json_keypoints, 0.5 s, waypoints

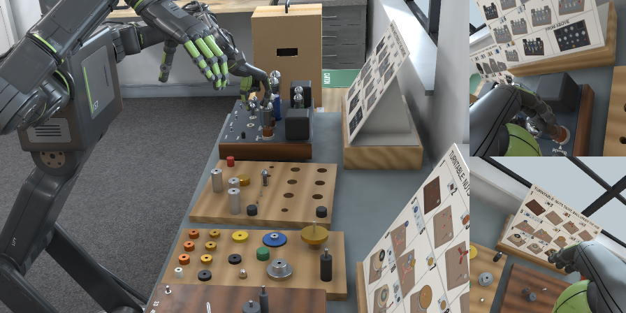R 422 -338 452, 0 0 -100, 97 -26 0, 96, tips 15 -12 123, 21 106 124, 4 106 125, -13 107 122, -28 104 102. L 458 233 193, 2 0 -100, -79 -61 -1, 34, tips 15 -22 125, 24 -71 125, 6 -72 125, -10 -41 66, -22 -39 59. Base. Camera 650 -1253 735, -16 89 -42, 99 14 -7
{"right": {"points": [422.9, -337.9, 572.5, 366.5, -322.9, 452.6, 478.5, -353.0, 452.3], "thumb": [15.0, -12.0, 123.1], "index": [21.1, 105.6, 124.2], "middle": [4.0, 106.3, 125.3], "ring": [-12.5, 106.7, 121.6], "little": [-28.1, 104.4, 102.2]}, "left": {"points": [455.9, 232.4, 313.4, 436.2, 216.3, 193.0, 479.3, 249.5, 193.8], "thumb": [15.1, -22.0, 124.6], "index": [23.9, -71.1, 125.1], "middle": [6.4, -71.7, 125.2], "ring": [-9.8, -40.5, 66.0], "little": [-21.5, -38.8, 59.3]}, "base": [0.0, 0.0, 0.000]}

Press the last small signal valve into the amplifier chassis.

{"right": {"points": [422.3, -338.4, 572.5, 365.9, -323.6, 452.6, 477.9, -353.6, 452.3]}, "left": {"points": [490.6, 69.5, 211.9, 470.0, 52.9, 91.7, 514.1, 84.8, 92.1], "thumb": [14.4, -22.1, 124.7], "index": [23.8, -70.9, 125.1], "middle": [6.2, -72.5, 125.6], "ring": [-9.9, -40.5, 66.2], "little": [-20.6, -38.9, 59.7]}}
